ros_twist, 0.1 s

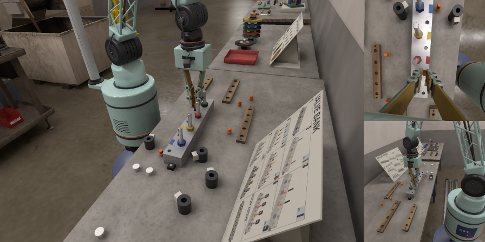R -115 -435 91, 0 0 -100, 7 100 0, 12. Base. Camera -866 -736 582, 72 36 -59, 40 -91 -7

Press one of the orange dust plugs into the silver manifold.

twist: {linear: {x: -0.002, y: 0.000, z: -0.043}, angular: {x: 0.00, y: 0.00, z: 0.00}}
gripper: {position: 0.000}
cmd_vel: {linear: {x: 0.000, y: 0.000}, angular: {z: 0.00}}
